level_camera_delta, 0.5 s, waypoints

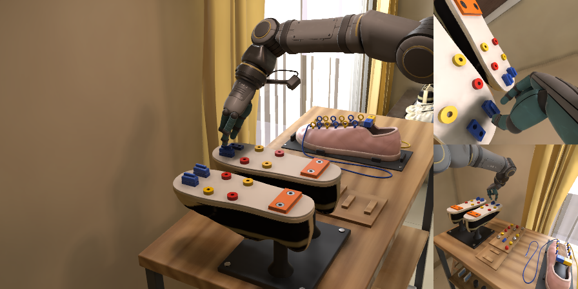R 2 416 930, -25 96 12, -53 -3 -85, 11, tips 11 24 104, 13 57 105, 5 38 54. Base. Camera 612, -2 42 91, 100 6 0

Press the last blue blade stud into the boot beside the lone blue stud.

R609499559502501500501t502498501i500500500m500499506 B500500500
